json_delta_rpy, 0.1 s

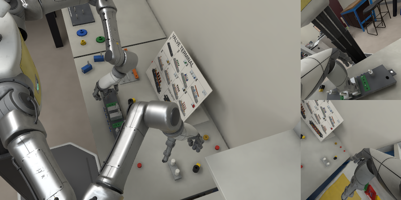R 538 -432 370, -17 -25 -95, 95 21 -23, 104, tips 9 -10 133, 25 112 135, 6 113 135, -11 113 131. L 392 59 132, 1 0 -100, 100 9 1, 67, tips 12 -9 134, 26 -92 136, 7 -93 135, -11 -44 71. Base. Camera 295 -797 1221, 21 56 -80, 95 -32 2

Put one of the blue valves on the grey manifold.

{"left": {"position": {"x": -3.5, "y": 22.9, "z": 2.1}, "rotation": {"roll": -0.2, "pitch": 0.1, "yaw": 1.8}, "grip": 0.65}}
